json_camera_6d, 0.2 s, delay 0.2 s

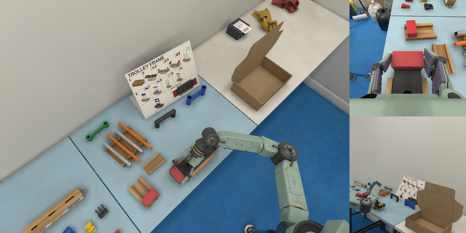R 16 275 1040, -58 75 32, -68 -66 31, 75. Base. Camera 1142, 3 -46 -89
{"arm": {"position": [0.016, 0.275, 1.040], "rotation": [-0.443, 0.033, -0.896, -0.679, -0.664, 0.312], "gripper": 0.075}, "base": [0.000, 0.000, 0.000]}

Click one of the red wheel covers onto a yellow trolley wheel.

{"arm": {"position": [0.016, 0.279, 1.047], "rotation": [-0.444, 0.033, -0.896, -0.679, -0.665, 0.312], "gripper": 0.063}, "base": [0.000, 0.000, 0.000]}
